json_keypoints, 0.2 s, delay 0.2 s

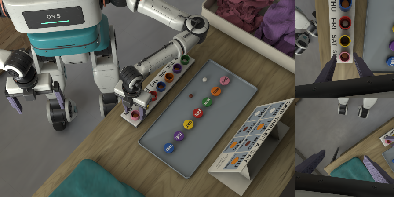R 465 -57 282, 0 0 -100, 0 100 0, 128. L 404 247 51, 0 0 -100, 58 81 0, 56. Base. Camera 1179 257 1562, -48 3 -88, 11 99 -3
{"right": {"points": [464.8, -56.6, 402.4, 464.9, -130.7, 282.4, 464.8, 17.3, 282.3]}, "left": {"points": [403.7, 246.8, 171.2, 426.0, 277.8, 51.3, 381.8, 216.0, 51.1]}, "base": [0.0, 0.0, 0.000]}

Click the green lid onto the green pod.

{"left": {"points": [395.7, 317.0, 181.3, 417.2, 348.8, 61.4, 375.2, 285.5, 61.1]}, "base": [0.1, 0.1, 0.000]}
